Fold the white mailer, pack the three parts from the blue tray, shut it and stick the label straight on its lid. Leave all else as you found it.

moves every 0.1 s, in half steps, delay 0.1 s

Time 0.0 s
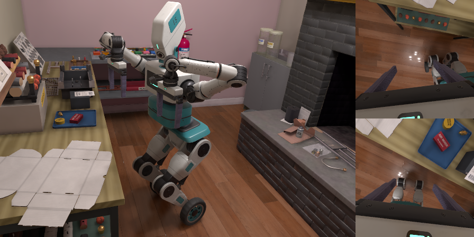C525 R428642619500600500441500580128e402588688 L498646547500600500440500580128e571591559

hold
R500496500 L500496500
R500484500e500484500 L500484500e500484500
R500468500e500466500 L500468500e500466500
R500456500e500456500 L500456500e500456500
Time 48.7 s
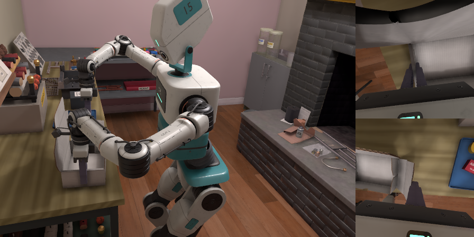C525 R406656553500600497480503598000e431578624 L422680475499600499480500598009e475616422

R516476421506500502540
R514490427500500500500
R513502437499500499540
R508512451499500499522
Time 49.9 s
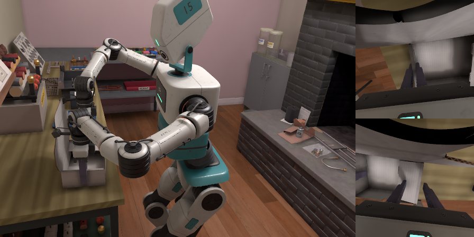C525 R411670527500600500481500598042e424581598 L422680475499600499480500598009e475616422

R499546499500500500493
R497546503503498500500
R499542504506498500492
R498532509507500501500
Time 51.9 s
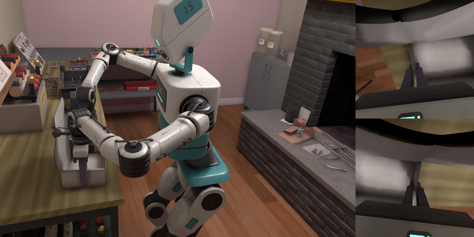C525 R410680531499600501480499598010e423586600 L422680475499600499480501598009e475616422

hold
hold
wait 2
R501514501500500497512e501498496 L501508499500500497512
R501504501497500497500e502496507 L501504499
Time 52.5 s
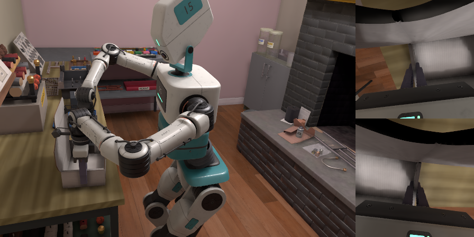C525 R410680531498600501480499598009e422586599 L422680475499600499480501598009e475616422

R500496503 L501496499503500497500
R499482501 L501486499
R499458499 L501464499
R500442500 L500444500
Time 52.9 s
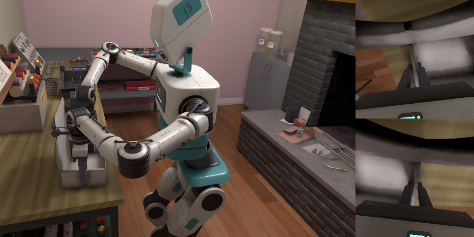C525 R410678532499600500480500598021e423585601 L422678475500600500480500598021e475616422

R499432504 L500434497
R499436507 L502436494
R498464511 L505464488
R497496516 L503496484
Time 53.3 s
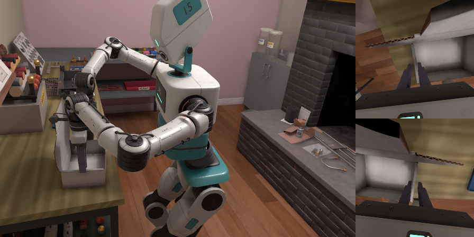C525 R410664533499600500480500598021e426578605 L422664473500600500480500598021e475609422

R496518510 L501516490
R499526504e497506497 L500526497
R500524500e497506495 L500526500
R500520503501504499500e498504496 L500522497499502499500
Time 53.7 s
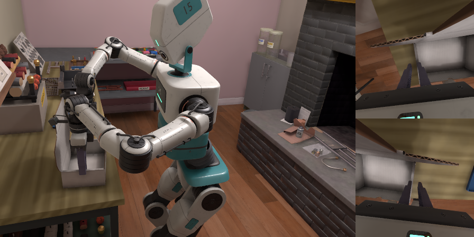C525 R410666534499600499480500598021e425579606 L422666472499600501480499598021e476611421

R499496507501518499500 L501498493499510499500
R494470519501536499540e504492504 L502464491497518500500e501476499
R477456544501554499540e517476539 L502418489496528502500e500454500
R462462576500564500540e522474560 L502384486496536504479e501434501
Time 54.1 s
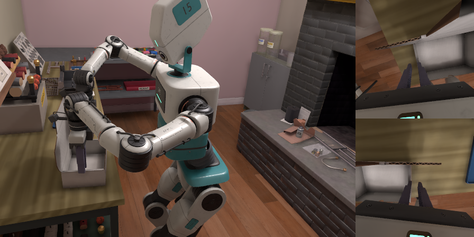C525 R407661539500600500506500600021e427576610 L423657470499600499493501600021e477606420

R453484592500566500540e520488568 L499372483496540504500e510408504
R449500597500566500525 L496368480497542503500e519388509
R446504597500566500500 L494366479497542503500e525386517
R446504597501566501500 L489368477496542504500e523398526
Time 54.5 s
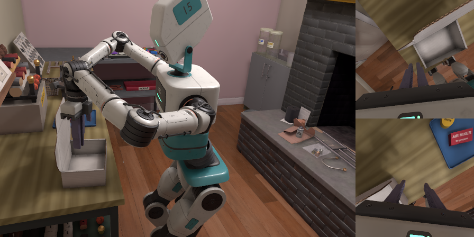C525 R398659557500600499548501588065e431575622 L422632467496600499521502598002e479590421

R448504595503566500500e516520554 L467384471496540504500e508414539
R448504595501566499500e512530553 L444406467497538503500e489436549
R446506597500566500500e514528547 L437438468497532503500e479456548
R446506597501566501500e513530543 L443466474497524503500e477474541
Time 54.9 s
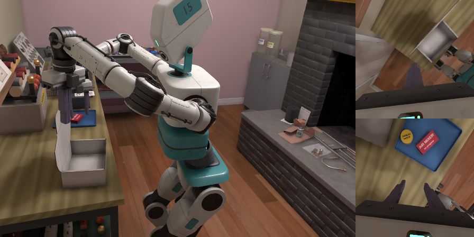C525 R387660579501600499585500553065e435579634 L413608461493600499548504588000e481571429

R449506597501566501500 L466486484497512503500
R451512595501564501500
R455526591501552501500 L499504499
R464540583501536501500e503536521
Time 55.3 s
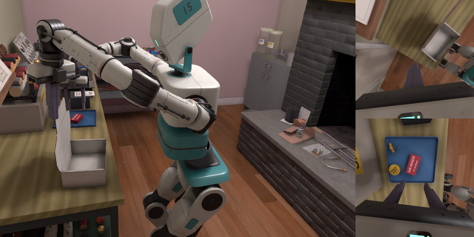C525 R375663603500600499600500502065e438586643 L408605458491600499555506583000e478567435

R476544564501518501500e503534518
R485538541500506500500e499526510
R494522519e499512504 L500500500
hold
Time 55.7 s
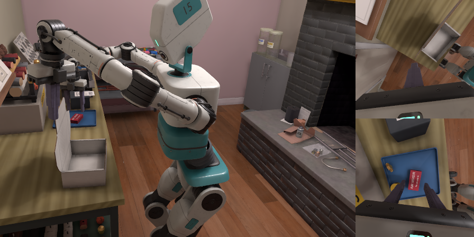C525 R372670613500600500600499493065e438591646 L407605458491600498555506584000e478567435

R500500500
hold
R500504500500500500496
R500528497
R500552494
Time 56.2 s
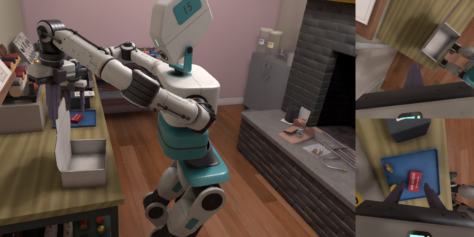C525 R372672613500600500600500493064e438593646 L407605458491600498555506584000e478567435

R500558494500500500496
R500548497
R500528500501500501496
R500510500
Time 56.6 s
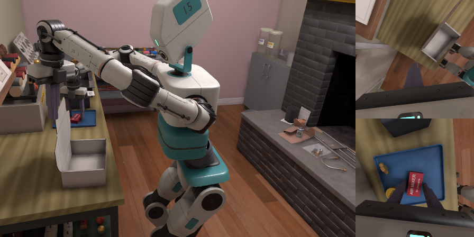C525 R372683612500600500600500493053e436596645 L407605458491600498555506584000e478567435

R500502500500498500496
R500502500
R500500500500500500496
R500500500
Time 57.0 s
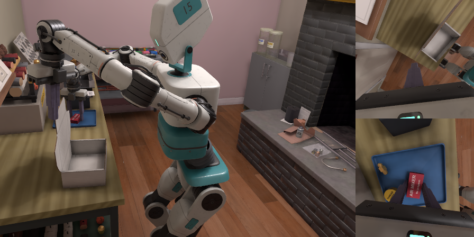C525 R372684612500600500600500494049e436597645 L407605458491600498555506584000e478567435

R500500500500500500496
hold
R500496500500500500496
R501470499
R502438494
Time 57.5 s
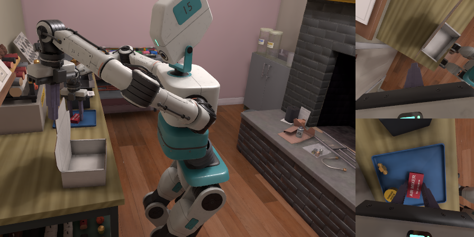C525 R372681612500600500600500494044e437596645 L407606458491600498555506584000e478567435

R511414478500492500500
R523408462500482500500e511460499
R536434447500462500500
R547466435500444497500
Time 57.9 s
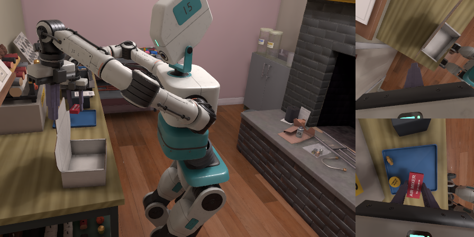C525 R376664604499600500600501509044e439589646 L407606458491600498555506584000e478568435

R549484429500434497500
R549492426499432499500
R551494425500434500500
R552494426500434500500e489486479
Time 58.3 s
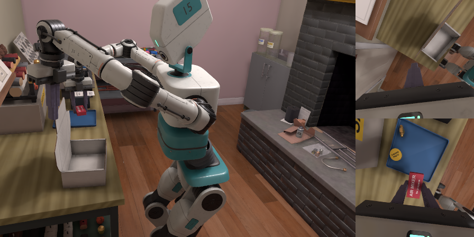C525 R386661590500600500586500552044e438587644 L407605458491600498555506584000e478567435

R552494426499434499500e487486475
R551494425499434499500e484488470
R551494425499434499500e482490466
R551492427499434499500e481492462
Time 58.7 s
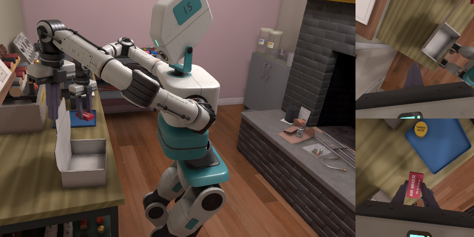C525 R397660573499600500549500587044e435585639 L407605458491600498555506584000e478567435

R549492426500434500500e479492455
R548494425500434500500e478490449
R546496418499438499500e478490440
R541496408499446499500
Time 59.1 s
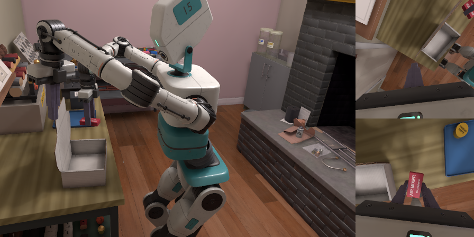C525 R407659557500600500501500600044e431582629 L407605458491600498555506584000e478567435

R534496389500468500500
R529496368
R524498358e487494366
R520500357e500500367
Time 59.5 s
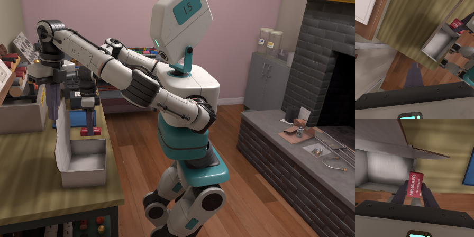C525 R414658530500600501480499598044e425581607 L407605458491600498555506584000e478567435

R518500359e512508366
R517504360e523518368
R513526370e529532376
R507554389e532548392
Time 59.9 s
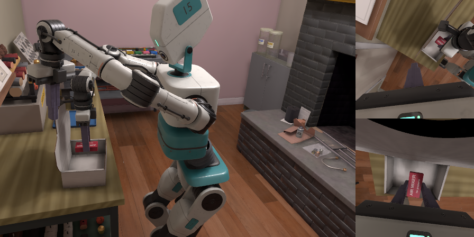C525 R418659499501600501480499598044e427583576 L407606458491600498555506584000e478567435

R497582434e517556435
R490596478e500554479
R487584499e494542495
R490558502
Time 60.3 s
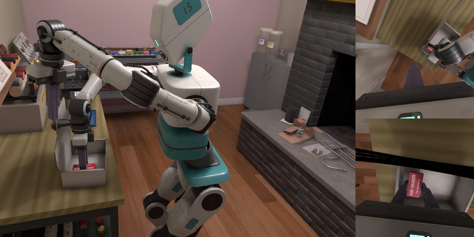C525 R418677487500600500481500598044e431594560 L407605458491600498555506584000e478567435

R494532500
R499514501500500500515
R500506500
R500504500
